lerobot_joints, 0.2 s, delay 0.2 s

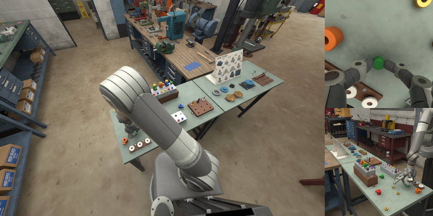R joints -55 41 -9 117 4 26 61, 394 334 37, 4 -2 -100, 87 -49 4, 17, tips 0 -22 175, 30 117 163, 0 18 177, -30 117 163. Torso joints 866. Base. Camera 13 151 866, 59 -6 -81, -9 -100 0
{"j1.pos": -54.6, "j2.pos": 40.8, "j3.pos": -9.5, "j4.pos": 117.1, "j5.pos": 3.9, "j6.pos": 25.6, "j7.pos": 60.6, "grip.pos": 11, "thumb_x.pos": 0.0, "thumb_y.pos": -22.2, "thumb_z.pos": 175.3, "index_x.pos": 30.3, "index_y.pos": 117.3, "index_z.pos": 163.1, "middle_x.pos": 0.0, "middle_y.pos": 18.3, "middle_z.pos": 177.5, "ring_x.pos": -30.3, "ring_y.pos": 117.4, "ring_z.pos": 163.2, "t1.pos": 866.2, "forward.pos": 0.0, "left.pos": 0.0, "turn_left.pos": 0.0}

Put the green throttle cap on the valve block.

{"j1.pos": -51.6, "j2.pos": 30.6, "j3.pos": -12.3, "j4.pos": 121.7, "j5.pos": -0.2, "j6.pos": 32.1, "j7.pos": 55.6, "grip.pos": 2, "thumb_x.pos": 0.0, "thumb_y.pos": -4.5, "thumb_z.pos": 168.2, "index_x.pos": 30.3, "index_y.pos": 104.3, "index_z.pos": 171.9, "middle_x.pos": 0.0, "middle_y.pos": -9.6, "middle_z.pos": 164.3, "ring_x.pos": -30.3, "ring_y.pos": 104.4, "ring_z.pos": 171.9, "t1.pos": 866.2, "forward.pos": -0.1, "left.pos": 0.0, "turn_left.pos": 0.0}
